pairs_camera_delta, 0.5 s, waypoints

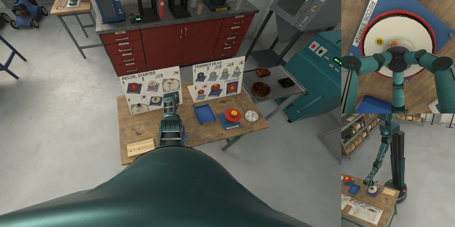R 16 96 916, 0 52 86, -30 -82 49, 22, tips 0 -19 151, 16 9 151, -17 10 152. Base. Camera 917, 0 -52 -86

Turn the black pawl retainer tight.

position x=+1 y=-1 z=-1 rotation rx=+0.3 ry=+32.4 rz=+53.8 grip=-1 thumb thumb_x=+0 thumb_y=+29 thumb_z=-18 index index_x=-36 index_y=-20 index_z=-30 middle middle_x=+39 middle_y=-23 middle_z=-33
